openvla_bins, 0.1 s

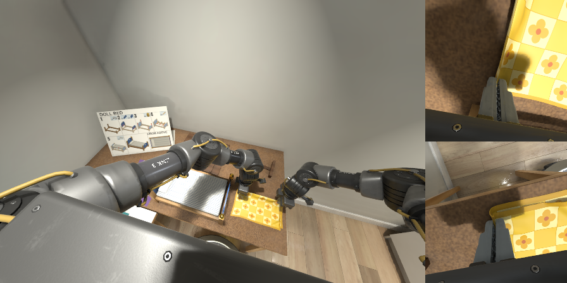R 359 320 757, 0 64 77, -29 73 -61, 2. L 161 273 797, 0 64 77, -29 74 -61, 2. Base. Camera 818, 0 -64 -77

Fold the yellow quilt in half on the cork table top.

129 128 132 128 128 128 0 129 128 132 128 128 128 1 128 128 128
